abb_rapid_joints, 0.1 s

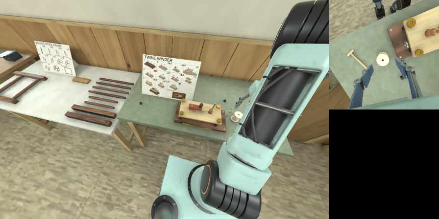R joints 5 37 -27 95 19 52 -35, 505 -214 141, -1 -1 -100, 7 100 -1, 77. Torso joints 387. Base. Camera -10 155 692, 55 16 -82, 27 -96 0
MoveAbsJ [4.6,37.2,-26.7,95.5,19.4,52.3,-34.6], vmax, fine, tool0;
g_MoveTo 77.2;
Set_torso [387.1];
Set_base [0.0,0.0,0.0];

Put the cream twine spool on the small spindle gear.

MoveAbsJ [5.2,40.8,-26.7,95.8,21.7,48.8,-30.7], vmax, fine, tool0;
Set_base [0.1,-0.2,0.0];
